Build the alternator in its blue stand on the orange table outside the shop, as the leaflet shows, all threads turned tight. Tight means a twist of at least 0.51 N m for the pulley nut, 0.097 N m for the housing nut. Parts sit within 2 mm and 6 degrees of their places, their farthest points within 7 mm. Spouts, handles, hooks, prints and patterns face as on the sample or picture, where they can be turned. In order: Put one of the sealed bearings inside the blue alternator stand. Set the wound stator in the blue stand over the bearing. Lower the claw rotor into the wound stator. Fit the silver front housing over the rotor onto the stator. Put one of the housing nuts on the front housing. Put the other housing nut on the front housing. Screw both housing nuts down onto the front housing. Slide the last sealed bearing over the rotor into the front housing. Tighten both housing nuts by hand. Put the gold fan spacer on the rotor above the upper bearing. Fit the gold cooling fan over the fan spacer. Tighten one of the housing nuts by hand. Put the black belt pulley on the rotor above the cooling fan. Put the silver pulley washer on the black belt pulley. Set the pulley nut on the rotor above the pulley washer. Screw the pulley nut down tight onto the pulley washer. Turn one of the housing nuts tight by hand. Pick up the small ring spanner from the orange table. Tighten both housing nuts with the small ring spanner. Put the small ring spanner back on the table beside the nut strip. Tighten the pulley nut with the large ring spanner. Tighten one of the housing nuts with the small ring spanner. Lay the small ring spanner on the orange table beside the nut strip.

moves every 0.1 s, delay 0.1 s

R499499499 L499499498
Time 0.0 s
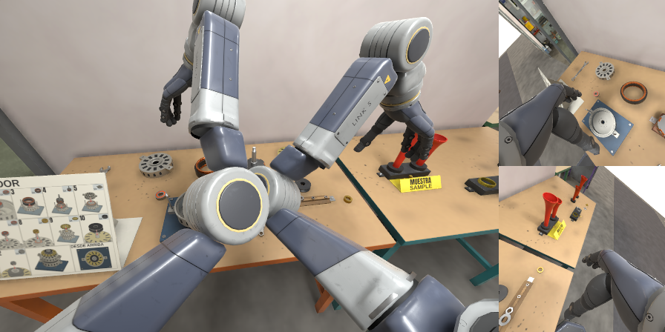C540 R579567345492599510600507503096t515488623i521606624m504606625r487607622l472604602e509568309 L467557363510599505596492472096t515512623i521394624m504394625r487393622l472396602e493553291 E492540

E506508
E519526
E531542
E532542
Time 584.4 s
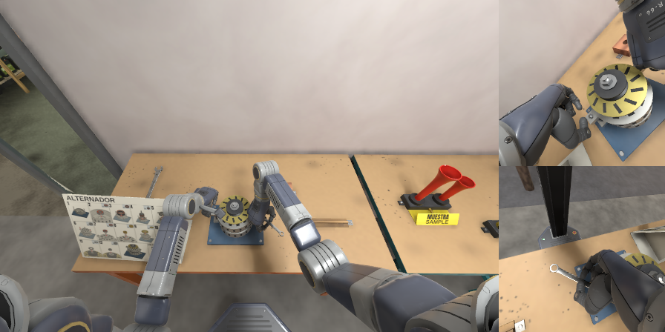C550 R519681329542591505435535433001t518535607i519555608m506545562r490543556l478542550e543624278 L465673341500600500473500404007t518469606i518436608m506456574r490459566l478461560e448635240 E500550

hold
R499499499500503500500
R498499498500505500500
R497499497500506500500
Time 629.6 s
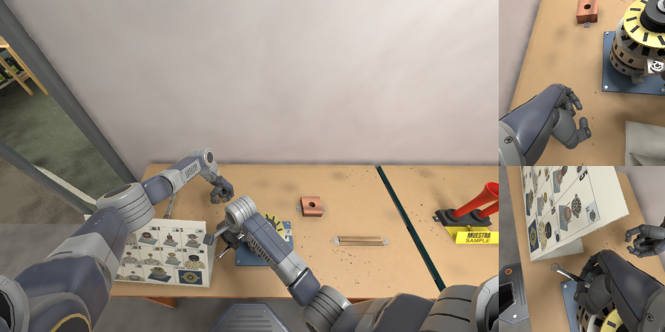C550 R485680308521590463435542564000t518535607i519555607m506545562r490543556l478542550e544633254 L471687354476586456422456456007t518469606i518436608m506456574r490459566l478461560e433601302 E500550

hold
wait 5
R499500500500503500500
R498500502500507500500
R497499503500508500500
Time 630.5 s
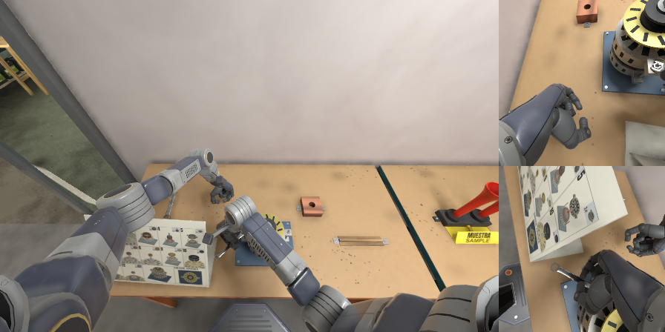C550 R485681308520590462437542566000t518535607i519555607m506545562r490543556l478542550e544633255 L471687354476586456422456456007t518469606i518436608m506456574r490459566l478461560e433601302 E500550

R498499502501507500500
R499499501501505500500
hold
hold
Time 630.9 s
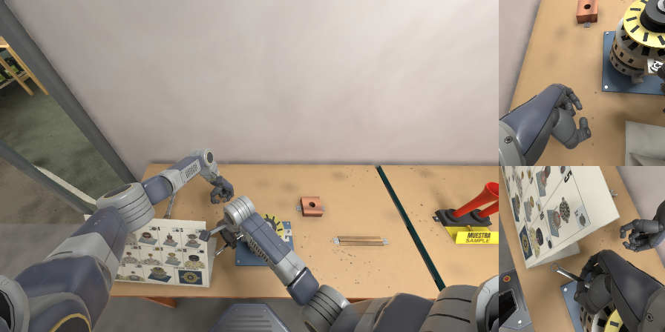C550 R484680309517590461444542571000t518535607i519555607m506545562r490543556l478542550e543633255 L471687354476586456422456456007t518469606i518436608m506456574r490459566l478461560e433601302 E500550

hold
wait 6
R499499501500503500500
R498499502500507500500
R498499503500508500500
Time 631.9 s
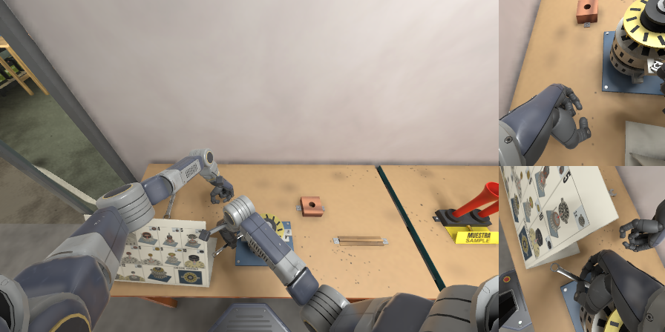C550 R484680309516590460445542572000t518535607i519555607m506545562r490543556l478542550e543633255 L471687354476586456422456456007t518469606i518436608m506456574r490459566l478461560e433601302 E500550

R498500503500507500500
R499500501500505500500
hold
R500499499
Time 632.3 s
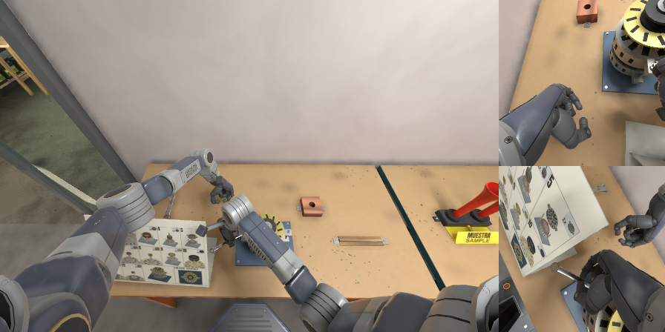C550 R482680311512590459452542577000t518535607i519555607m506545562r490543556l478542550e542633255 L471687354476586456422456456007t518469606i518436608m506456574r490459566l478461560e433601302 E500550

hold
hold
R500499500500503500500
R499499502500506500500
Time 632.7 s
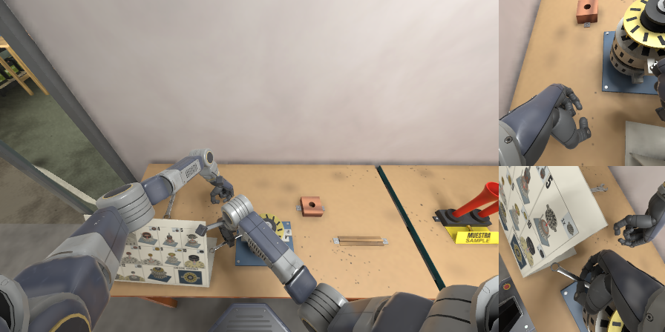C550 R482680311512590459453542578000t518535607i519555607m506545562r490543556l478542550e542633256 L471687354476586456422456456007t518469606i518436608m506456574r490459566l478461560e433601302 E500550

R498500503500508500500
R498500503500508500500
R499499502
hold
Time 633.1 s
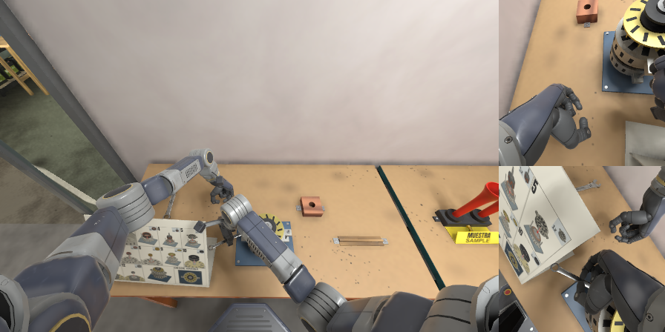C550 R481681312508590457461542582000t518535607i519555607m506545562r490543556l478542550e541632256 L471687354476586456422456456007t518469606i518436608m506456574r490459566l478461560e433601302 E500550

hold
hold
hold
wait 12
R500499500500504500500
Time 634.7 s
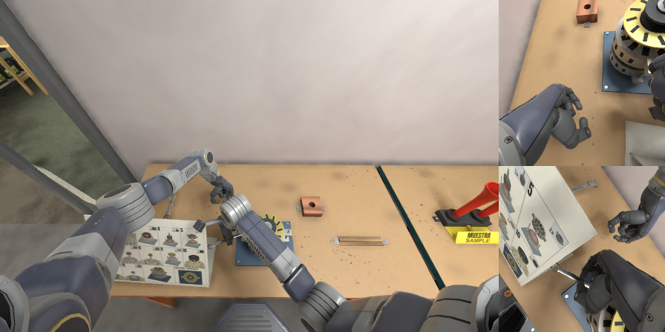C550 R481680312507590457462542582000t518535607i519555607m506545562r490543556l478542550e541632256 L471687354476586456422456456007t518469606i518436608m506456574r490459566l478461560e433601302 E500550

R499499502500506500500
R499499503500507500500
R499499502501507500500
R499500501
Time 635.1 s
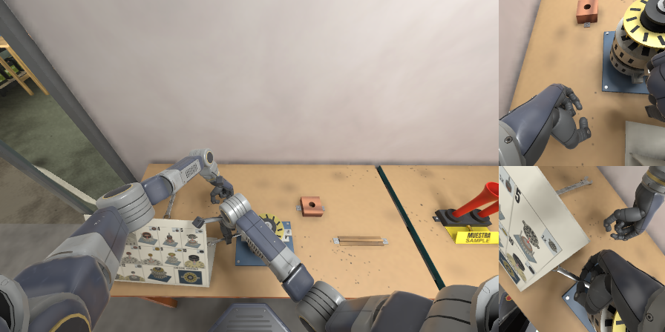C550 R481680314503590457469542585000t518535607i519555607m506545562r490543556l478542550e541632256 L471687354476586456422456456007t518469606i518436608m506456574r490459566l478461560e433601302 E500550

R500500499500501500500
R500499499
hold
hold
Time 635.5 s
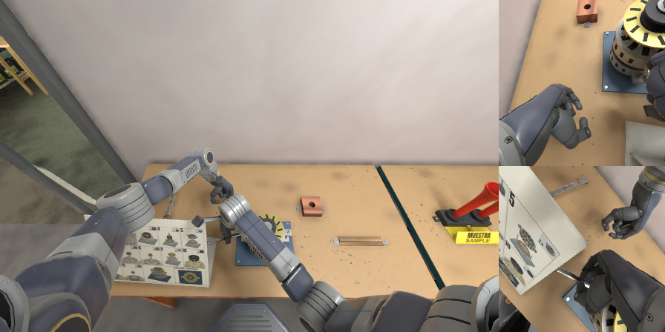C550 R480680314502590457471542586000t518535607i519555607m506545562r490543556l478542550e541632257 L471687354476586456422456456007t518469606i518436608m506456574r490459566l478461560e433601302 E500550

hold
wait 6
R500499500500503500500
R500499502500506500500
R499499503500507500500
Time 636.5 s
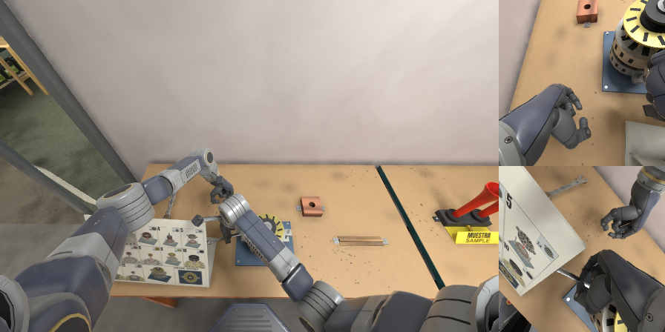C550 R480680314501590457474542587000t518535607i519555607m506545562r490543556l478542550e541632257 L471687354476586456422456456007t518469606i518436608m506456574r490459566l478461560e433601302 E500550

R499500503500506500500
R500500501500504500500
hold
hold
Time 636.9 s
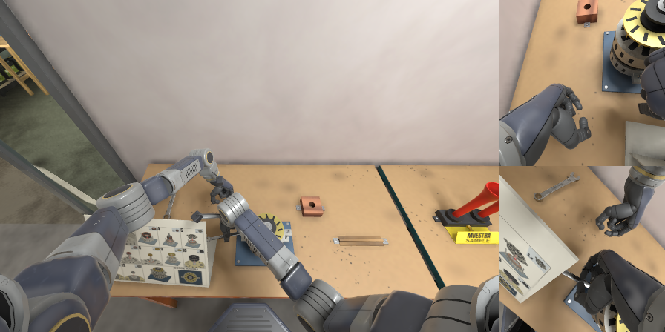C550 R480681316498590457480542589000t518535607i519555607m506545562r490543556l478542550e540632257 L471687354476586456422456456007t518469606i518436608m506456574r490459566l478461560e433601302 E500550

hold
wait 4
R500499501501503500500
R500499503501506500500
R500499503500507500500
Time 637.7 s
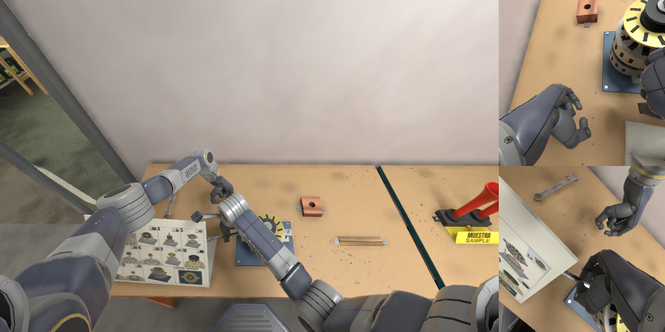C550 R480681316497590457482542589000t518535607i519555607m506545562r490543556l478542550e540632257 L471687354476586456422456456007t518469606i518436608m506456574r490459566l478461560e433601302 E500550

R500499503500506500500
R500499502500504500500
R500499500
hold
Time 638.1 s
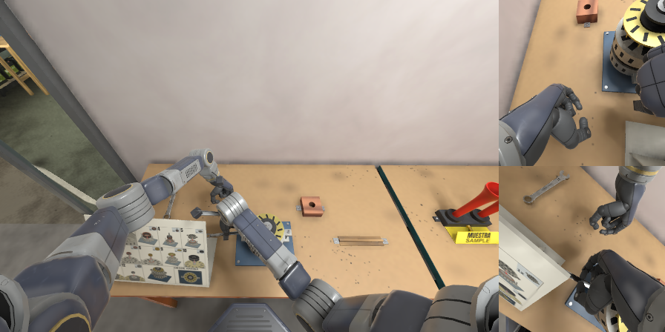C550 R479680317494590458490542590000t518535607i519555607m506545562r490543556l478542550e539632258 L471687354476586456422456456007t518469606i518436608m506456574r490459566l478461560e433601302 E500550

hold
hold
hold
R500499499
hold
hold
R500499499
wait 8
R500499501500503500500
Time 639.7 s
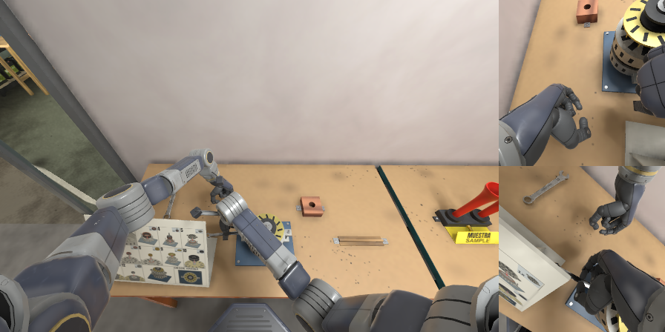C550 R479680317493590457490542590000t518535607i519555607m506545562r490543556l478542550e539632258 L471687354476586456422456456007t518469606i518436608m506456574r490459566l478461560e433601302 E500550

R500499503500507500500
R500499503500508500500
R500499503500507500500
R500499502500504500500
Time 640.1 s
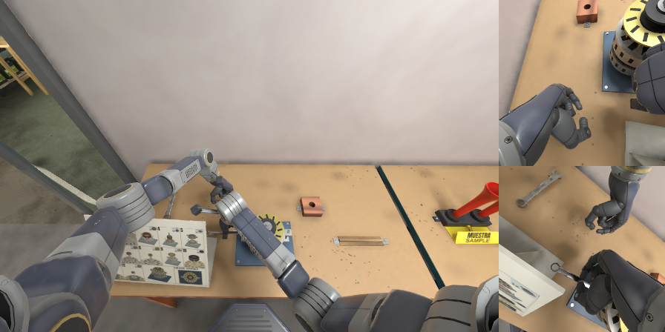C550 R479680319490590458497542591000t518535607i519555607m506545562r490543556l478542550e538631258 L471687354476586456422456456007t518469606i518436608m506456574r490459566l478461560e433601302 E500550

hold
hold
hold
R501500501500504500500
